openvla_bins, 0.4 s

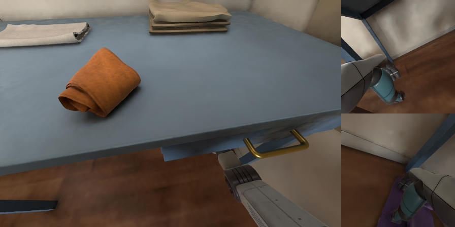R 278 104 1089, 0 61 79, 35 -74 57, 82, tips 21 6 153, 30 108 155, 6 109 154. L -541 483 385, 6 45 89, 26 86 -45, 46, tips 21 -25 153, 30 -91 155, 6 -91 155. Base. Head 0 52. Camera 943, 0 -62 -79

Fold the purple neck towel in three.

128 127 126 128 128 128 150 128 137 128 128 123 128 128 125 128 128 128 128 128 128 128 98 128 128 128 128 128 128 128 128 128 128 128 128 128 128
